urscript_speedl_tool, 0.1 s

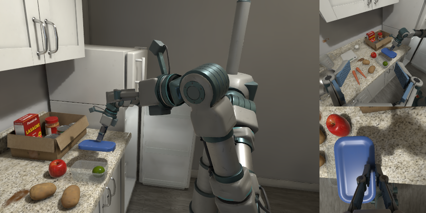R -274 494 900, -35 93 -13, 7 16 98, 11. L -72 140 469, -70 32 63, 70 15 70, 96. Base. Camera 1532, 2 32 95, 100 -6 0

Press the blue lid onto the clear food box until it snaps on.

speedl(in_tool([-0.035, -0.119, 0.115, 0.37, 0.00, 0.14]), a=5) # right
rq_move(255) # right
speedl(in_tool([0.000, 0.000, 0.000, 0.00, 0.00, 0.00]), a=5) # left
rq_move(0) # left
set_base([0.000, 0.000, 0.00])
